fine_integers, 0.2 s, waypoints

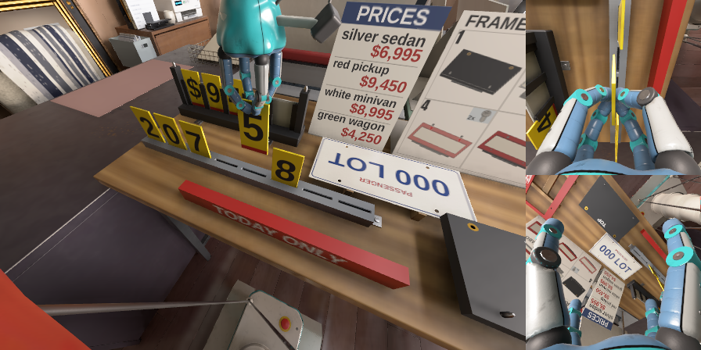R 329 -300 496, 0 0 -100, 0 100 0, 126, tips 0 -73 123, 72 0 123, 0 72 123, -72 0 123. L 385 154 177, 0 0 -100, -70 -71 0, 3, tips 0 9 122, 8 0 123, 0 -8 123, -9 0 122. Base. Head 24 50. Camera 146 31 322, 59 26 -77, 41 -91 0
32880,-29973,49567,4,-31403,-3,12610,0,-7256,12322,7237,0,12328,0,7239,12327,-7238,0,12328,38518,15377,17734,-29086,11865,2,337,0,873,12229,798,0,12257,0,-804,12253,-884,0,12228,0,0,0,4180,8729

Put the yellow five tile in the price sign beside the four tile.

32890,-29969,49561,4,-31410,-4,12610,0,-7253,12323,7235,0,12329,0,7235,12329,-7235,0,12329,41457,16316,21642,-29082,11846,35,0,0,-310,11491,-991,0,11111,0,993,11046,820,0,11127,8,3,0,4080,8596
